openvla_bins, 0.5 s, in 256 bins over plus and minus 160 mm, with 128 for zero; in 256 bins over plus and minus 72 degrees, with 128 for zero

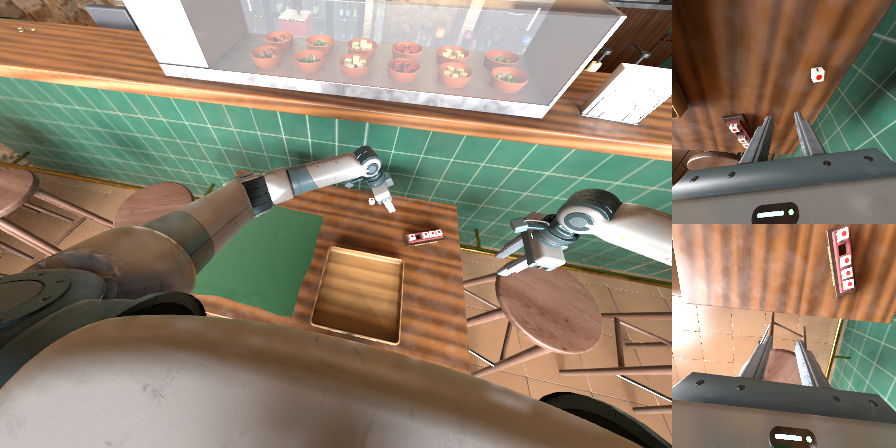R 483 114 649, 0 53 85, 26 -82 51, 44. L 206 -76 857, 45 41 79, -16 -84 52, 40. Base. Camera 1543, 0 -53 -85

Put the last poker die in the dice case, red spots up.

128 128 128 128 128 128 87 91 103 152 126 119 134 79 128 128 128
